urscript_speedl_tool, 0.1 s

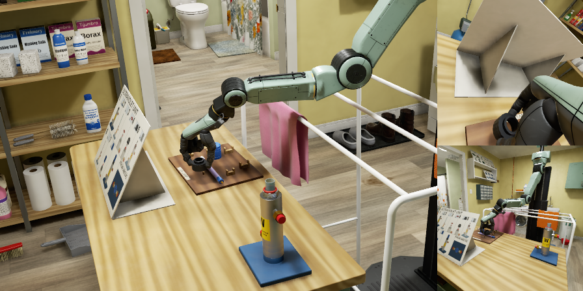R -120 745 1506, -1 100 0, -93 -1 37, 25, tips 19 25 148, 19 87 150, 8 53 79, -14 49 71. Camera 830, -3 42 91, 100 8 0

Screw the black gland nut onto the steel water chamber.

speedl(in_tool([0.162, -0.151, -0.155, 0.03, 0.07, -1.01]), a=5)
rq_move(231)
set_thumb([0.000, 0.000, 0.000])
set_index([0.000, 0.000, 0.000])
set_middle([0.000, 0.010, -0.016])
set_ring([0.000, 0.009, -0.021])
